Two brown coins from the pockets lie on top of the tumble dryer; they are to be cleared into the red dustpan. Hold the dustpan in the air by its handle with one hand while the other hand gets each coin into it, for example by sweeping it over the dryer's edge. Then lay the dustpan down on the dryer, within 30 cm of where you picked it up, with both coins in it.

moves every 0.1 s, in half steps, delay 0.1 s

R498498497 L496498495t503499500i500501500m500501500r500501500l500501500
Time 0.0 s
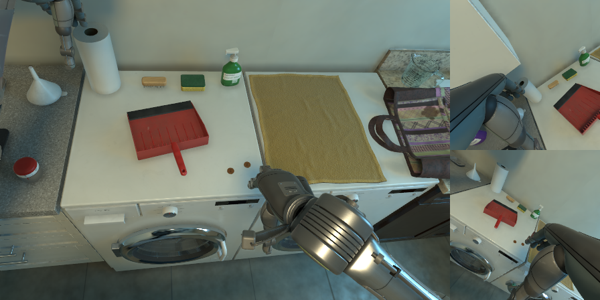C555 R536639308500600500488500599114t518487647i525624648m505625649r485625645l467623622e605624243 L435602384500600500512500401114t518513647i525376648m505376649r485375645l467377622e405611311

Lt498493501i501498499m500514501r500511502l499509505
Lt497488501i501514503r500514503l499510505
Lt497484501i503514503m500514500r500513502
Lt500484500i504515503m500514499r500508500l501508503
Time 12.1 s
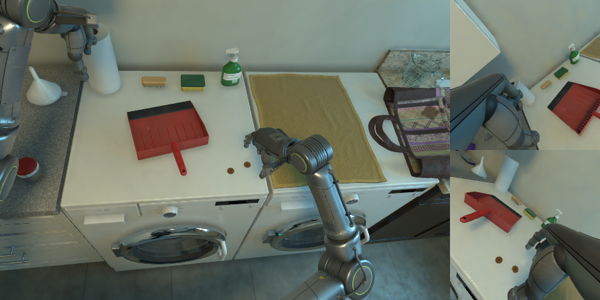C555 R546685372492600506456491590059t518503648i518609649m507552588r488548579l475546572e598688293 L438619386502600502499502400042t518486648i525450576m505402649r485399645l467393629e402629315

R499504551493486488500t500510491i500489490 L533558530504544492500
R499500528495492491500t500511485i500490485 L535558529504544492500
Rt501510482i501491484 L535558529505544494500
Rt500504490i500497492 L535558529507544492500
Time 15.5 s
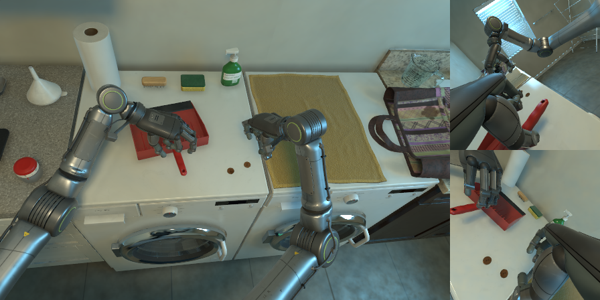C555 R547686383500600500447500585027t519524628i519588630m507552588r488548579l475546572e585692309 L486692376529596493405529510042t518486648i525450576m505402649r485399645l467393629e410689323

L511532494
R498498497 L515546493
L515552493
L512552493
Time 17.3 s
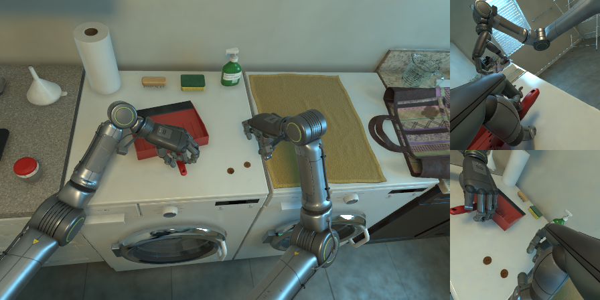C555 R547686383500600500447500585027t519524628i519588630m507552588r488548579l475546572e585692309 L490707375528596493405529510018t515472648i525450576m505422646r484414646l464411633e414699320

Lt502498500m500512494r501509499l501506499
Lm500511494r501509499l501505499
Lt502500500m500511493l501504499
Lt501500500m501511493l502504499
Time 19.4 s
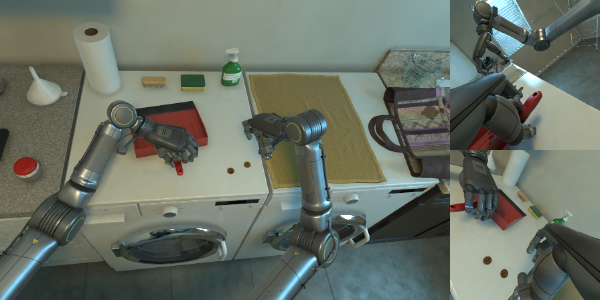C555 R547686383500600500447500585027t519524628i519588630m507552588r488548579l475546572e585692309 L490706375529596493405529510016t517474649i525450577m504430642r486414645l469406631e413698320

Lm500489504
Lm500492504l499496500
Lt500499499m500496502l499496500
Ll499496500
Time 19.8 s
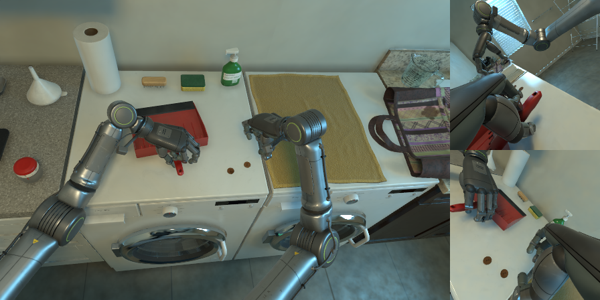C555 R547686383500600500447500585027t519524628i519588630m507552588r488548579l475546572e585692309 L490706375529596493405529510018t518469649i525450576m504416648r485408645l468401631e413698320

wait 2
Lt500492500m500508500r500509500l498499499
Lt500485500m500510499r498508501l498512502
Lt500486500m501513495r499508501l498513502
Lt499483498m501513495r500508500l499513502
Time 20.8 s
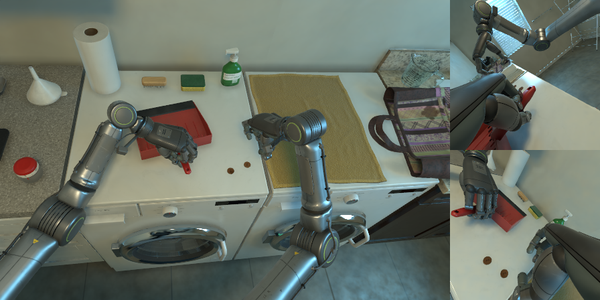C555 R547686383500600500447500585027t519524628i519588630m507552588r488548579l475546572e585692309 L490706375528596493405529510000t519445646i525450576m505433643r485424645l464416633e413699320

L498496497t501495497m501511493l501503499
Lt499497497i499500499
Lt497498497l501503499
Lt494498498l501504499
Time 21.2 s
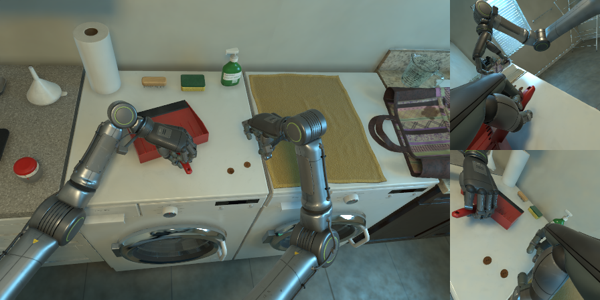C555 R547686383500600500447500585027t519524628i519588630m507552588r488548579l475546572e585692309 L490706375529595492405529510000t522446645i524450576m505437641r485427645l466420632e413698320

hold
L498496497503500500500
L495490496503502500500
L494482495506504501500
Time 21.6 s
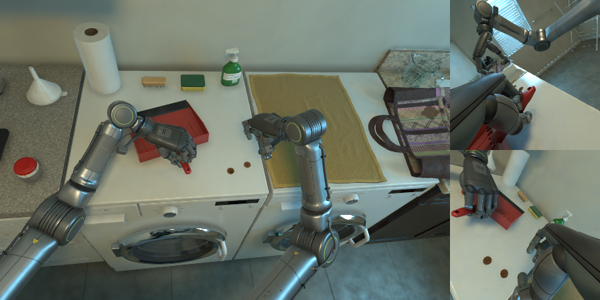C555 R547686383500600500447500585027t519524628i519588630m507552588r488548579l475546572e585692309 L490706375529595492405529510000t520448645i523450574m505438641r485427645l467424631e413698320

L488470494507506502500
L485460494507508502500
L482452494508510504500
L481452492508510504500
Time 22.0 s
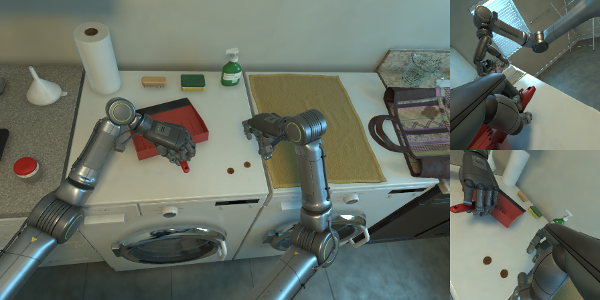C555 R547686383500600500447500585027t519524628i519588630m507552588r488548579l475546572e585692309 L489703375528596493405529513000t519448645i523450574m505438641r485427645l467424631e413696321

L484460492510508503500
L489470493507506502500
L494482495
hold
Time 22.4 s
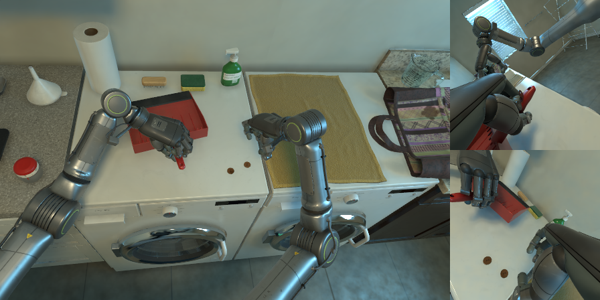C555 R547686383500600500447500585027t519524628i519588630m507552588r488548579l475546572e585692309 L486696374527596495406527519000t519448645i523450574m505438641r485427645l467424631e412690322

hold
hold
hold
R498508497 L486498495504504502500
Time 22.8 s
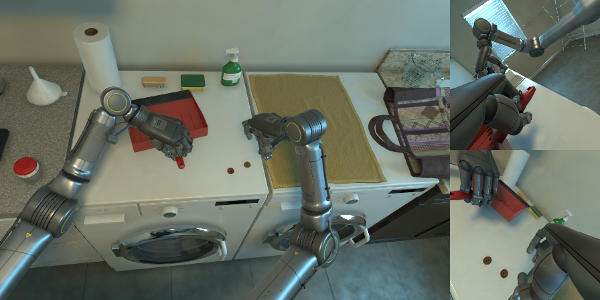C555 R547686383500600500447500585027t519524628i519588630m507552588r488548579l475546572e585692309 L486695374526596495406527520000t519448645i523450574m505438641r485427645l467424631e412689322

R498522497 L475498491504508502500
R499546498 L462498487503514500500
R499564498 L456500483501520502500
R500576497 L455500482501524502500
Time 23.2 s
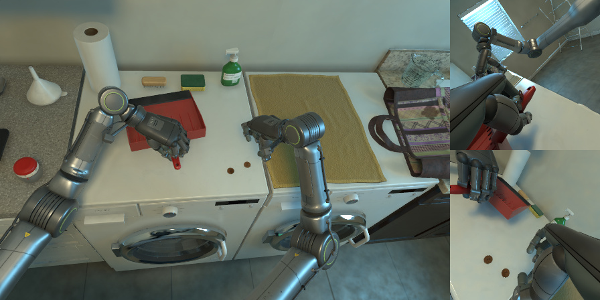C555 R547690383500600500447500585027t519524628i519588630m507552588r488548579l475546572e586695308 L483696373526597495406526524000t519448645i523450574m505438641r485427645l467424631e410690322

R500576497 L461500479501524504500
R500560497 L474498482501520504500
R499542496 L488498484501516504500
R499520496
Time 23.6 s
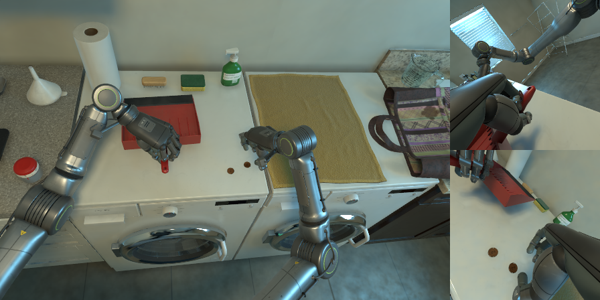C555 R547703383500600500447500585027t519524628i519588630m507552588r488548579l475546572e588702303 L476696371523597491410525536000t519448645i523450574m505438641r485427645l467424631e408689323

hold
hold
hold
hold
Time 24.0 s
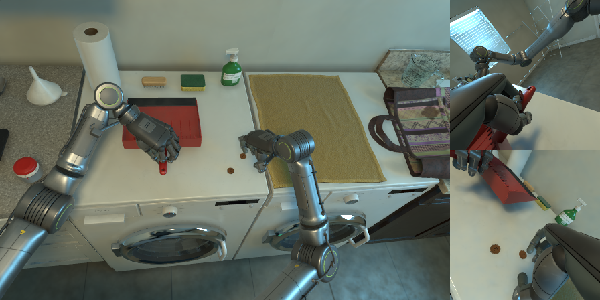C555 R547706383500600500447500585027t519524628i519588630m507552588r488548579l475546572e589704302 L476697370522597489412524540000t519448645i523450574m505437641r485427645l467424631e408687323

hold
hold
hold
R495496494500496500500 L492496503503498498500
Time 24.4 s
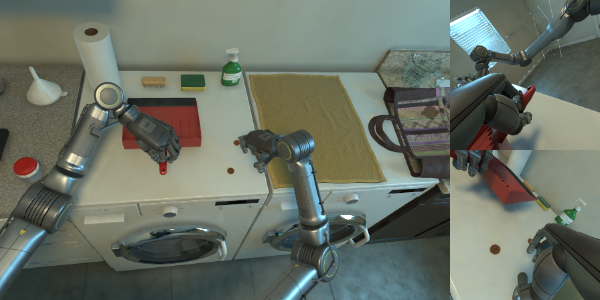C555 R547706383500600500447500585027t519524628i519588630m507552588r488548579l475546572e589704302 L476697370522597489411524540000t519448645i523450574m505437641r485427645l467424631e408687323

R491496489502490499500 L485496509502498496500
R482496481503482500500 L467498513
R476494473504476499500 L455498510502502496500
R470492465504468499500 L445496507
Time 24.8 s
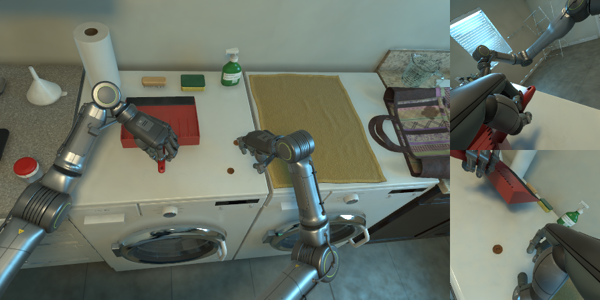C555 R546706382500600501443500582027t519524628i519588630m507552588r488548579l475546572e589704302 L474697371523597489412526539000t519448645i523450574m505437641r485427645l467424631e407686324

R465490459503462498500 L444496503503504500500
R463490455503458498500 L452496497505504504500
R462490454504456499500 L463498491505506506500
R462490454506456498500 L479496489
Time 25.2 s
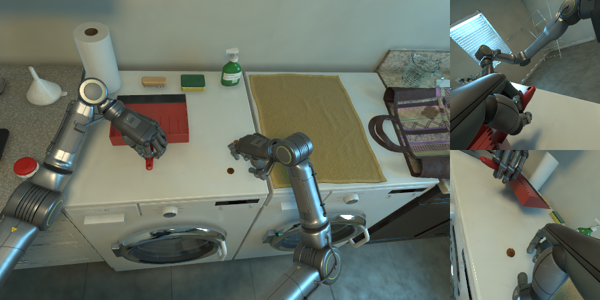C555 R541705375501600503426499568027t519524628i519588630m507552588r488548579l475546572e590704300 L465697373524597489412526541000t519448645i523450574m505437641r485427645l467424631e401688325

R463492453506456498500
R463492453503456498500 L496496495
R462492454503456498500
R460490455504456499500
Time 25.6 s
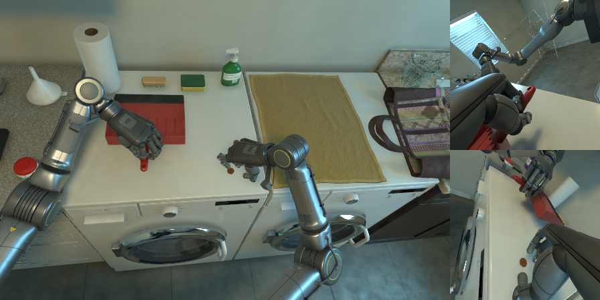C555 R534704368502600507411498545027t519524628i519588630m507552588r488548579l475546572e591703300 L462697372522597489413524543000t519448645i523450574m505437641r485427645l467424631e400689325

R460490455504456499500
R462490454504456499500
R463490455503458498500
R464494457503458498500
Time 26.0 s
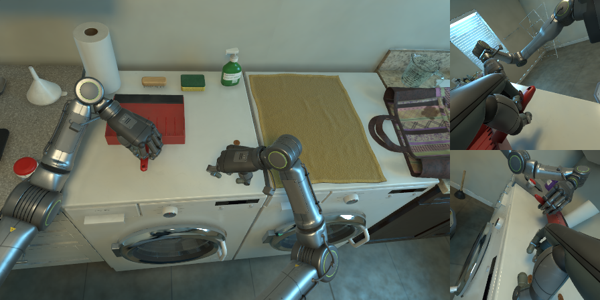C555 R527703360500599511402498520027t519524628i519588630m507552588r488548579l475546572e589704302 L462697372521597489413524543000t519448645i523450574m505437641r485427645l467424631e400688325

R465500459503462498500
R472506464504466499500
R478510472503474498500
R485514481502484499500
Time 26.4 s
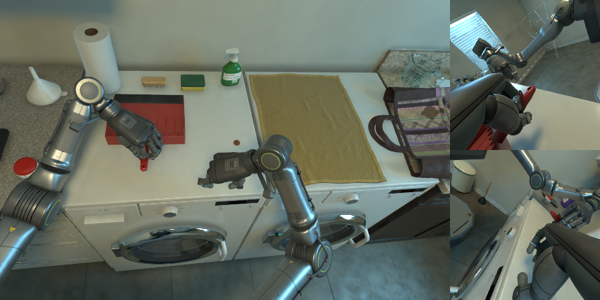C555 R521703354499599513400500496027t519524628i519588630m507552588r488548579l475546572e585706305 L462697372521597489413524543000t519448645i523450574m505437641r485427645l467424631e400688325

R490514487500492500500
R495510494
R498504497500498500500
hold
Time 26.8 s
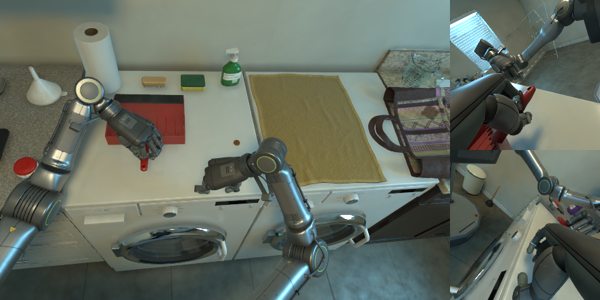C555 R520706351498599514401500488027t519524628i519588630m507552588r488548579l475546572e584709306 L462697372521597489413524543000t519448645i523450574m505437641r485427645l467424631e400688325

hold
hold
R501496504498504501500 L506496501503498498500
R505494516498508501500 L515498509505496496500
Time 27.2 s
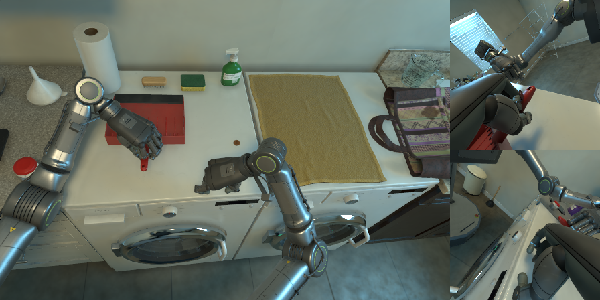C555 R520706351498599514401500488027t519524628i519588630m507552588r488548579l475546572e584709306 L462697372521597489413524543000t519448645i523450574m505437641r485427645l467424631e400688325

R511494534497516500500 L529498518505496494500
R517494551497524500500 L539498521507496492500
R521492570496532501500 L547496514
R525490582494538502500 L545496503
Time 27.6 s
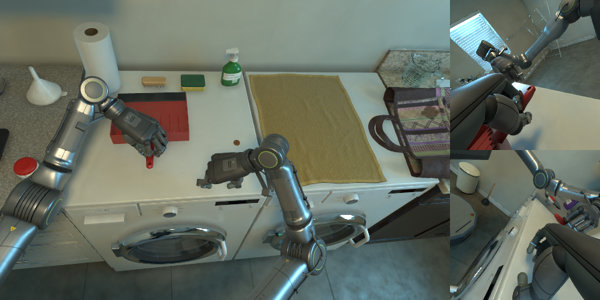C555 R522706357499599512400500496027t519524628i519588630m507552588r488548579l475546572e583709307 L467697375525596491413526541000t519448645i523450574m505437641r485427645l467424631e402685325

R530488591494542502500 L536496487503502500500
R530488593496542501500 L523496474502504503500
R528488595496542501500 L511496469502506506500
R531488595496544501500 L501496469502506506500
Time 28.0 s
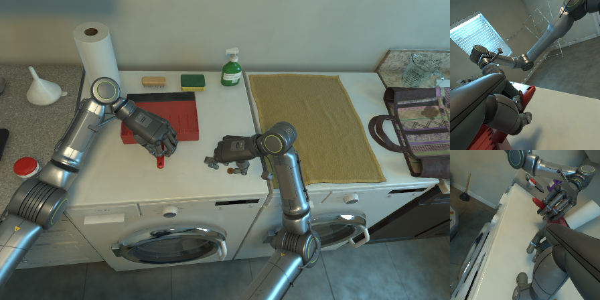C555 R527704372500600507402498520027t519524628i519588630m507552588r488548579l475546572e578707312 L474697375525596491413527542000t519448645i523450574m505437641r485427645l467424631e407682324

R531488595496544501500 L497496477501504504500
R531490595494544499500
R530494591496542498500
R527498583497538500500
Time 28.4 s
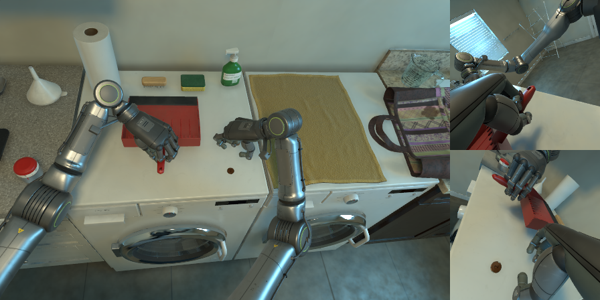C555 R533703389500600503411499545027t519524628i519588630m507552588r488548579l475546572e572704319 L475697371522597490413524544000t519448645i523450574m505437641r485427645l467424631e408684324

R523504568499532498500
R517508555500526500500
R511512534500518500500
R506512518
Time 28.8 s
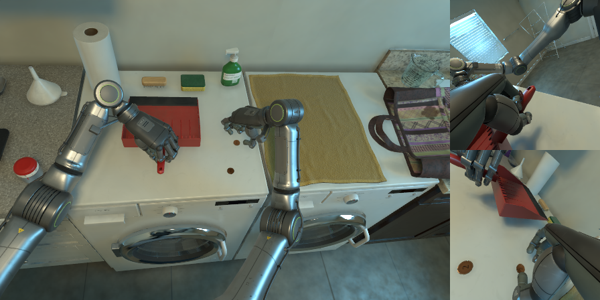C555 R537704403500600500422500562027t519524628i519588630m507552588r488548579l475546572e566700324 L475697371522597489413524544000t519448645i523450574m505437641r485427645l467424631e408684324

R502508506502504499500
hold
hold
hold
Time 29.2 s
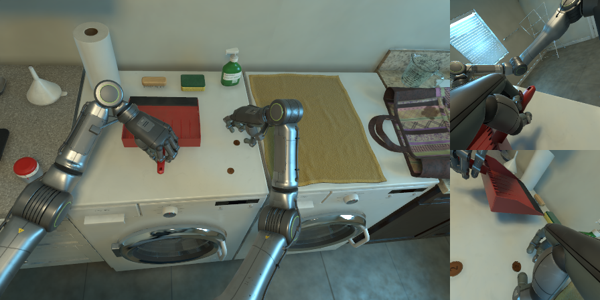C555 R538706405500600500424500565027t519524628i519588630m507552588r488548579l475546572e565701324 L475697371522597489413524544000t519448645i523450574m505437641r485427645l467424631e408684324

R498506497t500502500i500498500
R498518497t501505500i501495500
R498534497t501505500i501495500
R498542497t501504500i501495500
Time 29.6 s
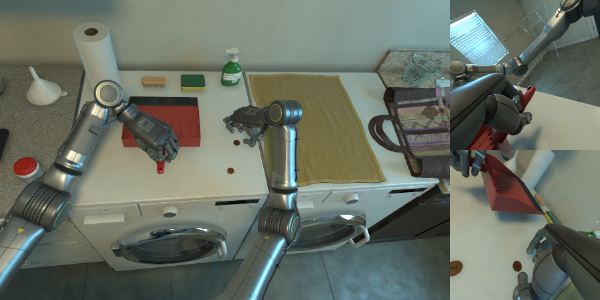C555 R538708405500600500424500565025t519526628i520585630m507552588r488548579l475546572e565702324 L475697371522597489413524544000t519448645i523450574m505437641r485427645l467424631e408684324

R498538497i500495500
R498528497t500502500i500495500
R498512497t500502500i500495500
Rt500503500i500495500
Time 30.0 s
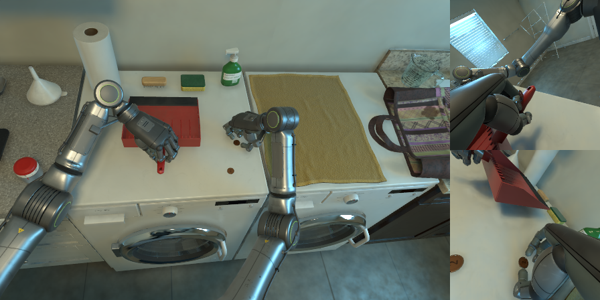C555 R538714406500600500424500565017t520530628i520579629m507552588r488548579l475546572e566707322 L475697371522597489413524544000t519448645i523450574m505437641r485427645l467424631e408684324

R499504496t501503500
Rt501503500i501496501
Rt500503500i500496501
Rt500503500i500496501 L498496497
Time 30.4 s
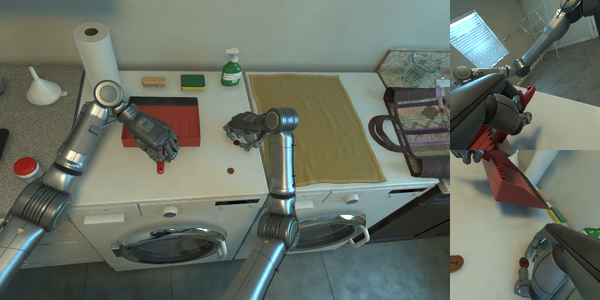C555 R538715405500600500424500565011t520534628i521574629m507552588r488548579l475546572e566707322 L474697371522597489413524544000t519448645i523450574m505437641r485427645l467424631e408684324

Rt500503500i500496501
Rt500499500i500500501
Rt500502499i500498499m500500498r500500498l500501498
Rt501504498i501496498m500500496r500500496l501500497
R502498496l501501497
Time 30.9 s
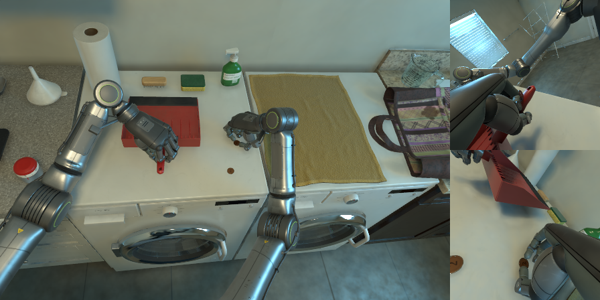C555 R538715406500600500424500565009t520535628i521572629m508552587r488548578l474546571e566707322 L474697371522597489413524544000t519448645i523450574m505437641r485427645l467424631e408684324

R500492497m500500496r500500496l501501497
R498476497m500500496r500500497l501501497
R495456496m500500496r500500497l501501497
R490430497m500500496r500501497l500500497
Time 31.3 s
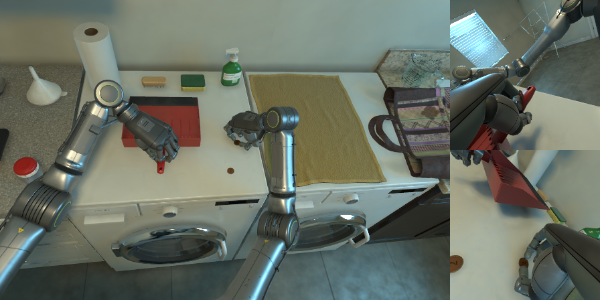C555 R538713405500600500424500566008t521536628i522572629m508552582r488548573l475547566e566706323 L475697371522597489413524544000t519448645i523450574m505437641r485427645l467424631e408684324

R489412499
R481404502m500500496r500501497l500500497
R472404504500498500500
R451420508500494500500m500501497r500501497l500501497
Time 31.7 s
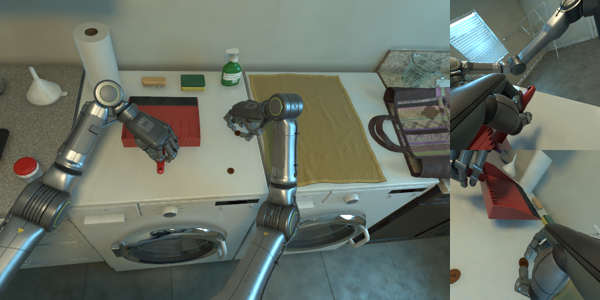C555 R536699406500600500424500566008t521536628i522572629m508552577r488549570l475548563e563698326 L474697371522597489413524544000t519448645i523450574m505437641r485427645l467424631e408684324

R429438512500490500500
R405462521499488498500
R386478526500484500500t500504498m500501499r499502499l500501499
R374490527500482500500
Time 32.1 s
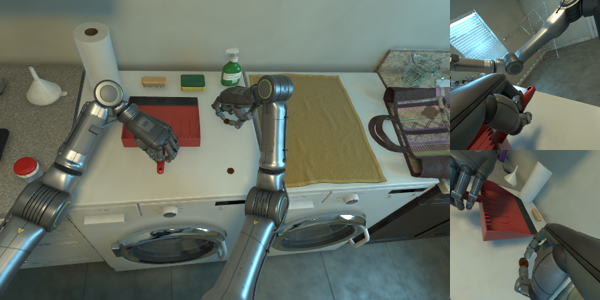C555 R523689409500600499421500561009t521536628i522572629m508553575r488550567l474549561e553689333 L474697371522597489413524544000t519448645i523450574m505437641r485427645l467424631e408684324

R371492527500482500500
R370494528500482500500
R372494528500482500500
R383502525500484500500
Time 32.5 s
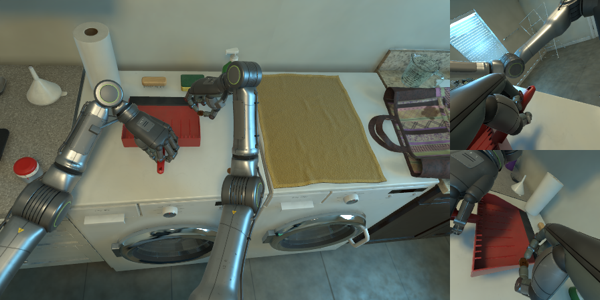C555 R501688415500600498414501551009t521536628i522572629m508554574r488551567l474549560e536685340 L474697371522597489413524544000t519448645i523450574m505437641r485427645l467424631e408684324

R399510520501486502500
R424526513501490502500
R449538509
R470546503
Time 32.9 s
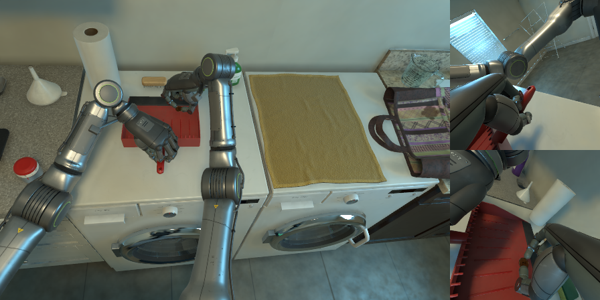C555 R484691419499600498410501544009t521536628i522572629m508554574r488551567l474549560e521682343 L474697371522597489413524544000t519448645i523450574m505437641r485427645l467424631e408684324

R483548501
R490536497
R493526498
R495512496
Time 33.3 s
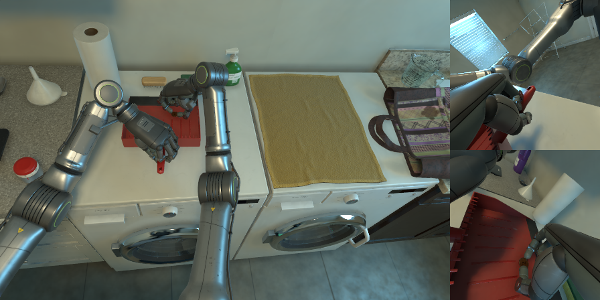C555 R481699420499600498410500544009t521536628i522572629m508554574r488551567l474549560e519688343 L475697371522597489413524544000t519448645i523450574m505437641r485427645l467424631e408684324

hold
hold
hold
Rt500503499
Rt500501500i500499500
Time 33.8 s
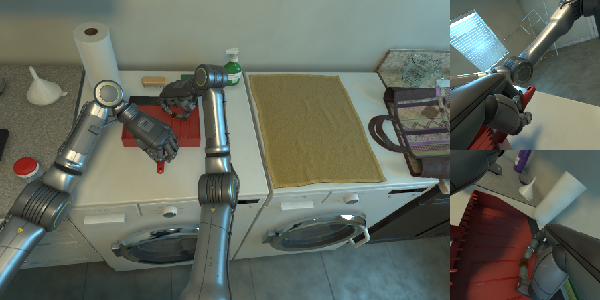C555 R481700420499600498410500544009t521536628i522572629m508554574r488551567l474549560e519690343 L474697371522597489413524544000t519448645i523450574m505437641r485427645l467424631e408684324

Rt500499500i500501500
hold
Rt500499500i500502500
Rt500496500i499506500m500499506r500500503l500499502
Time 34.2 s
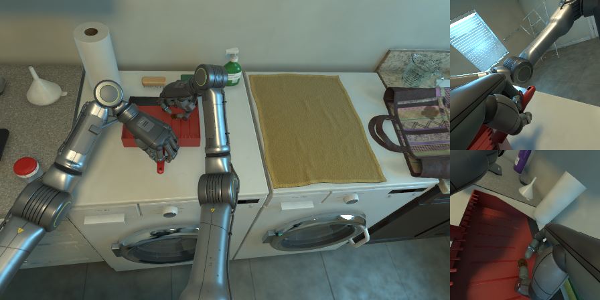C555 R481700420499600498410500544010t521535628i522573629m508554574r488551567l474549560e519690343 L474697371522597489413524544000t519448645i523450574m505437641r485427645l467424631e408684324

Rt499493501i498509500m500499507r500497507l501498507
Rt499490501i498511500m500500507r500498504l501498505
Rt499492500i499509500m500500507r500498506l501497504
Rt499496499m500499506r500499506l501498503
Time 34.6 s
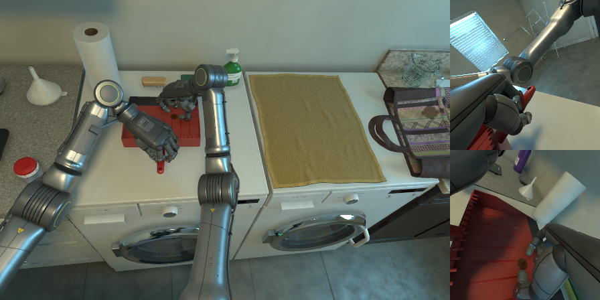C555 R481700420499600498410500544024t520526629i520583630m508553582r488549572l474547566e519690343 L474697371522597489413524544000t519448645i523450574m505437641r485427645l467424631e408684324

Rm500499505l501499503
hold
R498496497l500501502
R499490496m500500501
R501480494
